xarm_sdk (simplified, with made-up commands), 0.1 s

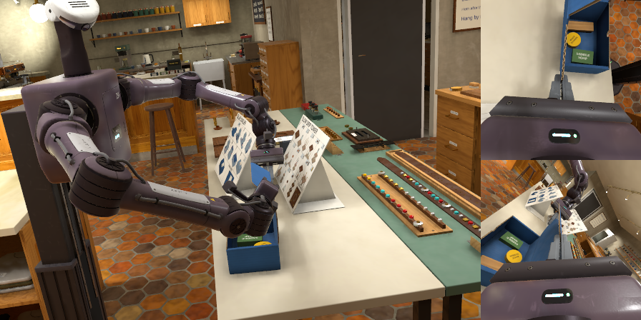R 522 -96 241, 9 99 -7, 60 0 80, 2. L 549 173 150, -1 -58 -81, -100 -1 1, 2. Base. Camera 525 -1221 687, -4 95 -30, 99 1 -11
right.set_servo_cartesian([522.0, -96.4, 241.2, 94.9, -36.8, 171.7])
right.set_gripper_position(14)
left.set_servo_cartesian([548.8, 172.8, 150.0, 179.2, -35.7, -89.2])
left.set_gripper_position(15)
base.move(0.0, 0.0, 0.0)

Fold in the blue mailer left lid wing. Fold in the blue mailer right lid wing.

right.set_servo_cartesian([518.6, -96.9, 234.2, 92.8, -25.3, 172.8])
right.set_gripper_position(0)
left.set_servo_cartesian([548.4, 172.6, 150.2, 178.6, -35.8, -88.9])
left.set_gripper_position(3)
base.move(0.0, 0.1, 0.0)
